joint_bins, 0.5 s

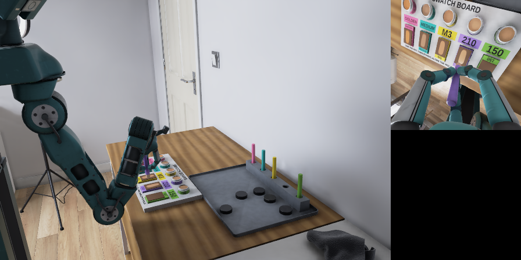R joints -1 14 144 68 -112 157, 356 153 120, 7 37 -93, -18 -91 -37, 7, tips 0 -9 152, 10 6 151, -13 7 151. Torso joints 566. Base. Camera 170 -941 618, 31 89 -32, 94 -34 -6

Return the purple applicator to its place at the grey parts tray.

150 159 83 88 144 122 17 128 128 128 128 128 128 128 128 128 128 128 128 128
